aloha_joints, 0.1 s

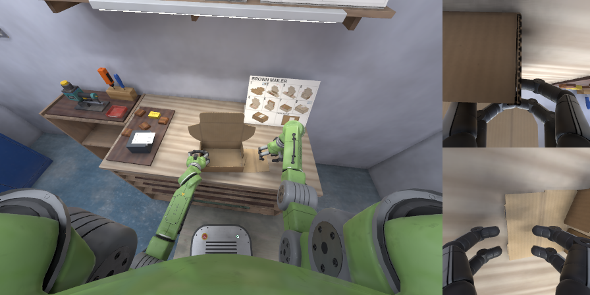R joints 15 -4 59 37 53 -120 -63, 507 -254 33, -1 22 -98, 0 98 22, 48, tips 19 -32 130, 18 32 130, -18 32 130, -18 -32 131. L joints -17 -38 39 91 -9 -46 -53, 513 129 65, 83 -2 -55, 3 100 0, 5, tips 19 9 129, 18 -12 128, -18 -5 132, -18 5 133. Torso joints 736. Base. Head 0 57. Camera 86 15 775, 55 -1 -83, 0 -100 1
[-0.298, -0.657, 0.681, 1.588, -0.154, -0.801, -0.925, 0.04, 0.019, 0.009, 0.129, 0.018, -0.012, 0.128, -0.018, -0.005, 0.132, -0.018, 0.005, 0.133, 0.270, -0.066, 1.031, 0.654, 0.927, -2.088, -1.108, 0.38, 0.019, -0.032, 0.130, 0.018, 0.032, 0.130, -0.018, 0.032, 0.130, -0.018, -0.032, 0.131, 0.736, 0.000, 0.000, 0.000, 0.002, 0.995]

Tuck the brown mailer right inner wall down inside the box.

[-0.300, -0.655, 0.679, 1.585, -0.156, -0.800, -0.921, 0.00, 0.019, 0.002, 0.125, 0.018, -0.005, 0.125, -0.018, 0.012, 0.121, -0.018, -0.013, 0.122, 0.266, -0.064, 1.003, 0.661, 0.901, -2.050, -1.129, 0.38, 0.019, -0.032, 0.131, 0.018, 0.031, 0.131, -0.018, 0.032, 0.130, -0.018, -0.032, 0.131, 0.736, 0.000, 0.000, 0.000, 0.001, 0.993]
